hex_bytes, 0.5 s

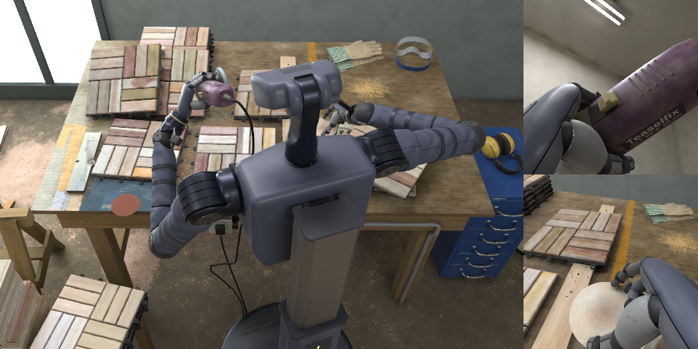R 227 1220 1310, -53 85 7, 13 0 99, 52, tips 16 2 125, 16 91 125, 6 45 63, -10 43 56, -22 42 51. L -124 954 1186, 92 -10 37, 23 91 -35, 43, tips 18 -8 125, 20 -69 124, 4 -63 124, -12 -67 121, -27 -75 109. Base. Camera 1380, 0 75 66, 100 -1 0

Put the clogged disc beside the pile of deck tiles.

31E94452263F811AA09EF800800800800800800800800800800800800800800800800800800800800800B4F800800800800800800800800800800800800800800800800800800
